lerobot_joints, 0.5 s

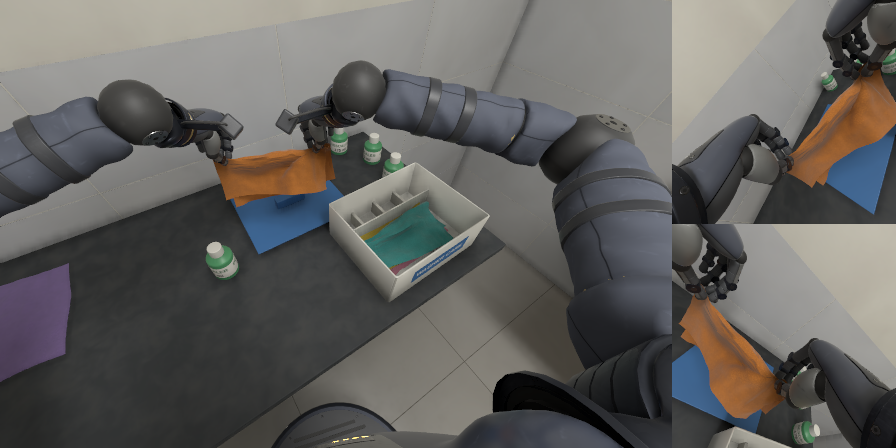R joints 86 39 -79 106 48 -71 54, 618 -108 267, 23 -1 -97, 94 26 22, 0, tips 16 41 123, 21 56 125, 4 57 125, -13 52 122, -27 55 109. L joints 88 36 -81 103 51 -68 52, 624 78 269, 22 -1 -98, -92 32 -21, 0, tips 16 -41 123, 21 -56 125, 5 -56 124, -12 -53 122, -27 -54 109. Torso joints 698. Base. Head -15 50. Camera 125 -21 605, 62 -17 -77, -26 -97 0
{"right_j1.pos": 86.4, "right_j2.pos": 39.4, "right_j3.pos": -78.8, "right_j4.pos": 106.0, "right_j5.pos": 48.5, "right_j6.pos": -70.8, "right_j7.pos": 53.6, "right_grip.pos": 0, "right_thumb_x.pos": 15.9, "right_thumb_y.pos": 41.3, "right_thumb_z.pos": 122.6, "right_index_x.pos": 20.9, "right_index_y.pos": 55.8, "right_index_z.pos": 125.1, "right_middle_x.pos": 4.1, "right_middle_y.pos": 57.0, "right_middle_z.pos": 124.9, "right_ring_x.pos": -12.6, "right_ring_y.pos": 52.0, "right_ring_z.pos": 122.0, "right_little_x.pos": -27.4, "right_little_y.pos": 54.5, "right_little_z.pos": 109.2, "left_j1.pos": 88.4, "left_j2.pos": 35.9, "left_j3.pos": -81.0, "left_j4.pos": 102.6, "left_j5.pos": 50.8, "left_j6.pos": -67.8, "left_j7.pos": 51.7, "left_grip.pos": 0, "left_thumb_x.pos": 16.4, "left_thumb_y.pos": -41.1, "left_thumb_z.pos": 122.6, "left_index_x.pos": 21.0, "left_index_y.pos": -56.3, "left_index_z.pos": 124.5, "left_middle_x.pos": 4.6, "left_middle_y.pos": -55.8, "left_middle_z.pos": 124.2, "left_ring_x.pos": -12.2, "left_ring_y.pos": -52.7, "left_ring_z.pos": 121.6, "left_little_x.pos": -27.1, "left_little_y.pos": -54.5, "left_little_z.pos": 109.4, "t1.pos": 698.5, "forward.pos": 0.0, "left.pos": 0.0, "turn_left.pos": 0.0, "pan.pos": -15.1, "tilt.pos": 50.0}

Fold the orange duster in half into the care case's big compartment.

{"right_j1.pos": 86.4, "right_j2.pos": 39.1, "right_j3.pos": -78.8, "right_j4.pos": 105.8, "right_j5.pos": 48.4, "right_j6.pos": -71.0, "right_j7.pos": 53.7, "right_grip.pos": 0, "right_thumb_x.pos": 16.5, "right_thumb_y.pos": 48.5, "right_thumb_z.pos": 120.4, "right_index_x.pos": 20.5, "right_index_y.pos": 49.6, "right_index_z.pos": 122.9, "right_middle_x.pos": 4.2, "right_middle_y.pos": 54.8, "right_middle_z.pos": 123.9, "right_ring_x.pos": -12.6, "right_ring_y.pos": 52.0, "right_ring_z.pos": 122.1, "right_little_x.pos": -27.3, "right_little_y.pos": 54.5, "right_little_z.pos": 109.3, "left_j1.pos": 88.3, "left_j2.pos": 36.1, "left_j3.pos": -80.9, "left_j4.pos": 102.8, "left_j5.pos": 50.8, "left_j6.pos": -67.7, "left_j7.pos": 51.7, "left_grip.pos": 0, "left_thumb_x.pos": 16.2, "left_thumb_y.pos": -48.4, "left_thumb_z.pos": 119.8, "left_index_x.pos": 20.4, "left_index_y.pos": -51.8, "left_index_z.pos": 122.9, "left_middle_x.pos": 4.7, "left_middle_y.pos": -54.6, "left_middle_z.pos": 123.7, "left_ring_x.pos": -12.2, "left_ring_y.pos": -53.4, "left_ring_z.pos": 121.6, "left_little_x.pos": -27.2, "left_little_y.pos": -54.4, "left_little_z.pos": 109.4, "t1.pos": 698.5, "forward.pos": 0.0, "left.pos": 0.0, "turn_left.pos": -10.6, "pan.pos": -15.1, "tilt.pos": 50.0}
